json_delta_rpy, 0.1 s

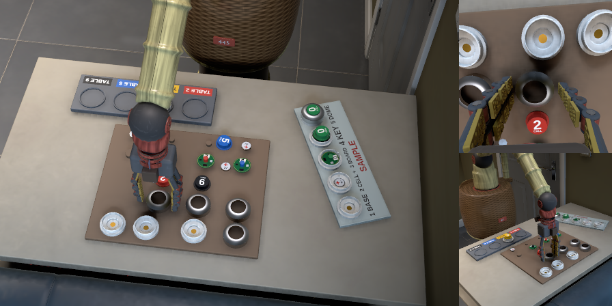R 750 -51 33, -1 0 -100, 4 -100 0, 69. Base. Camera 1612 243 1426, -59 -9 -80, -18 98 2

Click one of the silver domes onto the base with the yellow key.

{"arm": {"grip": 0.34}}
